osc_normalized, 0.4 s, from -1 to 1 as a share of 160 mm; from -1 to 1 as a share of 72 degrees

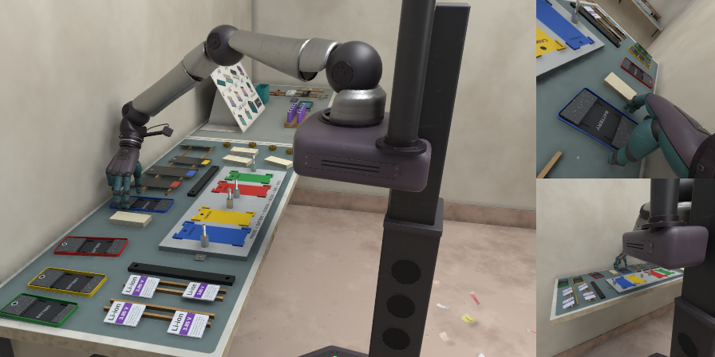R 647 10 23, 0 1 -100, -19 98 1, 86, tips 15 -4 124, 24 97 125, 6 98 125, -9 41 66, -21 39 59. Base. Camera -99 981 573, 31 -87 -39, -94 -34 1

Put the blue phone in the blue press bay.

[0.000, 0.000, -0.061, 0.000, 0.000, 0.000, -0.80, 0.000, 0.000, 0.000, 0.000, 0.000, 0.000, 0.000, 0.000, 0.000, 0.000, 0.000, 0.000, 0.000, 0.000, 0.000, 0.000, 0.000, 0.000]
